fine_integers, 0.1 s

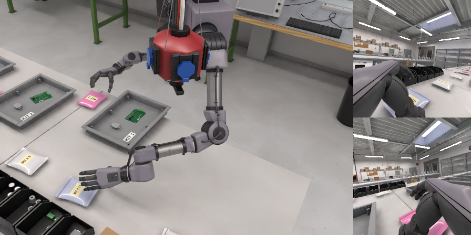R 444 -213 92, 41 70 -59, 90 -17 41, 74, tips 15 2 125, 25 91 126, 5 91 125, -15 92 122, -37 91 108. L 569 384 93, 53 -61 -59, -85 -34 -41, 74, tips 15 -2 124, 25 -91 125, 5 -92 125, -15 -92 122, -37 -91 108. Base. Camera 580 1311 1135, -28 -72 -64, -95 31 6
44353,-21343,9172,-18417,-18540,-12843,7395,1512,214,12451,2454,9119,12551,500,9099,12529,-1481,9190,12177,-3727,9082,10845,56860,38395,9288,20599,-17091,13448,7407,1509,-232,12416,2453,-9106,12549,500,-9171,12526,-1478,-9155,12170,-3724,-9071,10849,0,0,0

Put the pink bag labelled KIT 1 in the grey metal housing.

44699,-22008,5840,-18662,-18616,-12573,7408,1525,179,12396,2443,9103,12552,500,9082,12527,-1515,9170,12178,-3715,9086,10860,58002,37746,5953,20571,-17413,13079,7411,1526,-246,12396,2451,-9095,12476,500,-9189,12527,-1512,-9134,12171,-3713,-9076,10870,-5,-1,4
